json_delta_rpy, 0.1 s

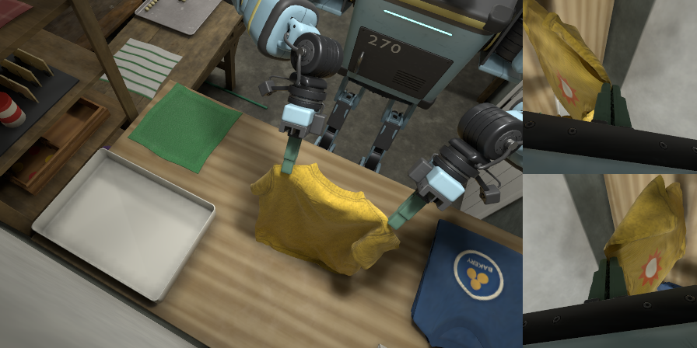R 640 -106 408, 67 15 -73, -74 -1 -68, 2. L 647 115 412, 65 -25 -72, 74 -1 67, 2. Base. Camera 961 -24 991, -43 -18 -89, -47 88 4

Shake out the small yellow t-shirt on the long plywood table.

{"right": {"position": {"x": 20.4, "y": 0.6, "z": 6.6}, "rotation": {"roll": -0.4, "pitch": -1.7, "yaw": 0.0}, "grip": 0.03}, "left": {"position": {"x": 20.5, "y": -0.6, "z": 5.8}, "rotation": {"roll": 0.2, "pitch": -1.3, "yaw": 0.4}, "grip": 0.00}}
